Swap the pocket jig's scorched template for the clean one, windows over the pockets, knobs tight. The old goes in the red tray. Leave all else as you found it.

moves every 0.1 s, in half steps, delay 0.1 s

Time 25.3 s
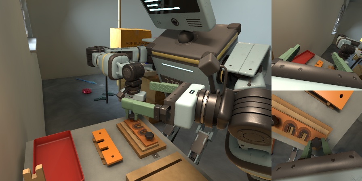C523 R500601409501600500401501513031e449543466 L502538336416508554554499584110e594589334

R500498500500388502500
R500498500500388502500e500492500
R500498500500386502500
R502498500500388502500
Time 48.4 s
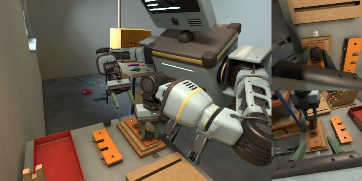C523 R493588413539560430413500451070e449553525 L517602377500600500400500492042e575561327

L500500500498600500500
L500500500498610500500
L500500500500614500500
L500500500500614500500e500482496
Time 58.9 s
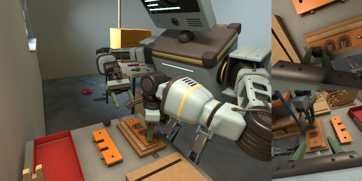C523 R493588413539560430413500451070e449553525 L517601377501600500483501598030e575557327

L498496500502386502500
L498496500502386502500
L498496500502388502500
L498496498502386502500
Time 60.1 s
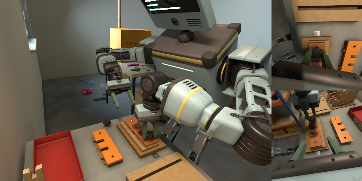C523 R493588413539560430413500451070e449553525 L517601377500600500403501474030e575560327

L500498500500528502500
L500502502498552502500
L500502500498580500500
L500500500498602500500
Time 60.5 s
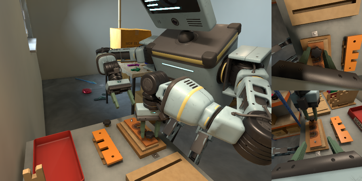C523 R493588413539560430413500451070e449553525 L517601376500600500400500502042e575559327

L500500500500610500500
L502500500500614500500
L500500500498612500500e500484496
L500500500498614500500
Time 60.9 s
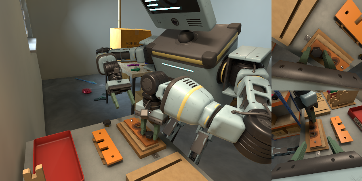C523 R493588413539560430413500451070e449553525 L517601376500600500432500573042e575557326

L500500502498614500500
L500500500500614500500
L500502500500612500500
L500502500500614500500
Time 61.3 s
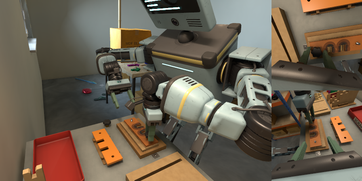C523 R493588413539560430413500451070e449553525 L517601377500600500498500600042e575555326

L500500500498614500500e500488498
L500500500498614500500
L500500500500612500500
L500500500500612500500
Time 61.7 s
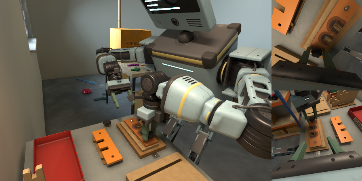C523 R493588413539560430413500451070e449553525 L517601376500600499573500568042e575554326

L500500500500614500500
L500500500498612500500e500488498
L500500500498612500500
L500500500500612500500
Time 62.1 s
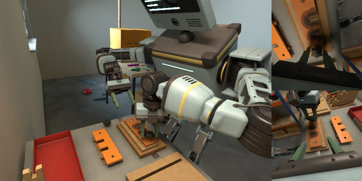C523 R493588413539560430413500451070e449553525 L517601376500600500600500492042e575552326

L500500500500614500500
L500500500498614500500
L500500500498612500500
L500502500500614500500e500490500
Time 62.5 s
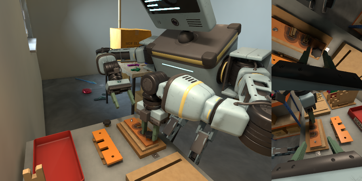C523 R493588413539560430413500451070e449553525 L517601376500600500561500421042e575551326

L500502500500612500500
L500500500498606500478
L500500500498570500500
L500500500500524500500
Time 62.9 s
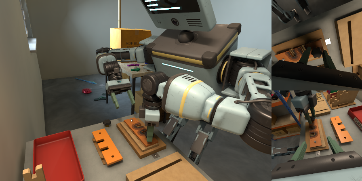C523 R493588413539560430413500451070e449553525 L517601376500600500478500403032e575550325

L500498500500478500500
L500498500500444500500
L500498500502416500500
L500498500502396500500e500500500
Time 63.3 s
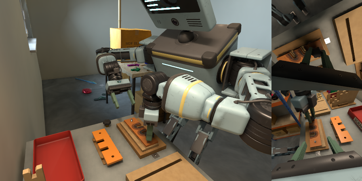C523 R493588413539560430413500451070e449553525 L517601376500600500492500400031e575550325

L500498500502388500500
L498498500502386500500
L500498500502386500500
L500498500502386502500
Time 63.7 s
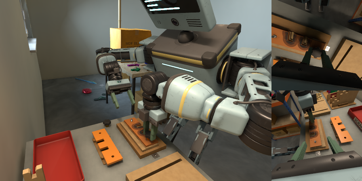C523 R493588413539560430413500451070e449553525 L517601376500600500565499424031e575551326

L500498500502386502500
L500498500502388502500e502500500
L500498500500388502500
L500496500500386500500
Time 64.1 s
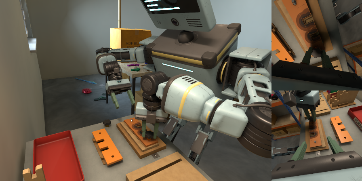C523 R493588413539560430413500451070e449553525 L517601376500600500600500508031e575552326

L500496500500388500500
L500496500500386502500
L500496500502386500500
L500496500502388500500
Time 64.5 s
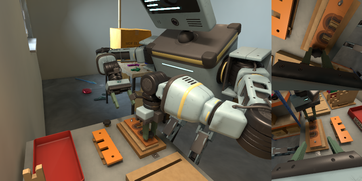C523 R493588413539560430413500451070e449553525 L517601376500600500569500573031e575554326

L500496500502386500500e500500500
L500496500502386500500
L500496500502386500500
L500496500502386502500
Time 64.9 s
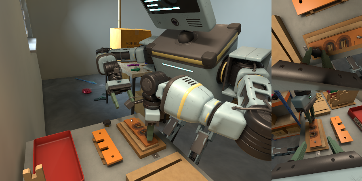C523 R493588413539560430413500451070e449553525 L517601376501600500482501598031e575556326

L500496500502388502500
L500496500502388502500
L500496500502386502500
L500496500502388500500e502502500
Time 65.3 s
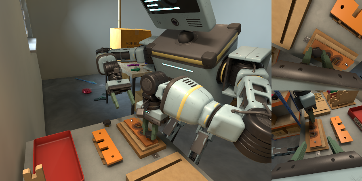C523 R493588413539560430413500451070e449553525 L517601377501600500415500553031e575558327

L500496500500386500500
L500494500500394500500
L500496500500434500500
L500496500500474500500
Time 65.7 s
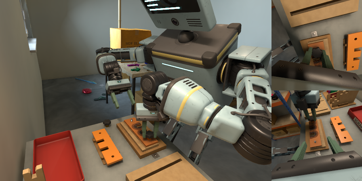C523 R493588413539560430413500451070e449553525 L517601377500600500401500486031e575559327

hold
hold
L500496500500502500512
L500496500500508500500
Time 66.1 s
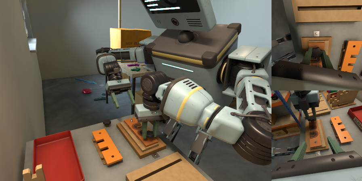C523 R493588413539560430413500451070e449553525 L517601377500600500403500475033e575559327

L500498500500534500500
L500502500500564500500
L500502500498588500500
L500500500498604500500
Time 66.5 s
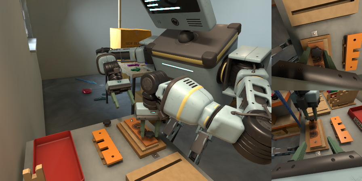C523 R493588413539560430413500451070e449553525 L517601377500600500400500499043e575559327

L500500500500610500500
L502500500500614500500e502486496
L502500500500614500500
L500500500498612500500
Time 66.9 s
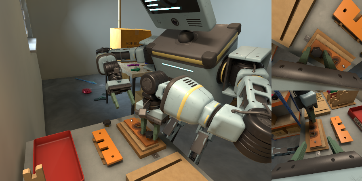C523 R493588413539560430413500451070e449553525 L517601376500600500437500577043e575556326

L500502500498612500500
L500502500500614500500
L500500500500614500500
L498500500500612502500e502486498
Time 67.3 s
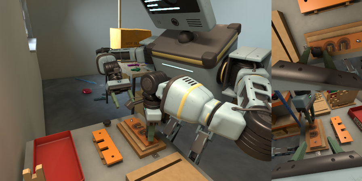C523 R493588413539560430413500451070e449553525 L517601376501600500515500599043e575555326

L500500502500612500500
L500500500498614500500
L500500500498614500500
L500500500500614500500
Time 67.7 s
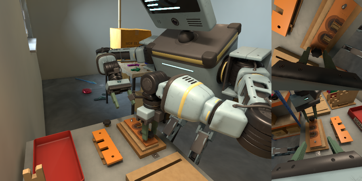C523 R493588413539560430413500451070e449553525 L517601377500600500583500556043e575553326

L500500500500614500500
L500500500500614500500
L500500500498612500500e500488498
L500502500498612500500
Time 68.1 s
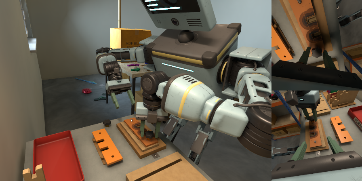C523 R493588413539560430413500451070e449553525 L517601377500600500599500486043e575552326

L500500500500614500500
L500500500500614500500
L500500500498614500500
L500500500498614500500
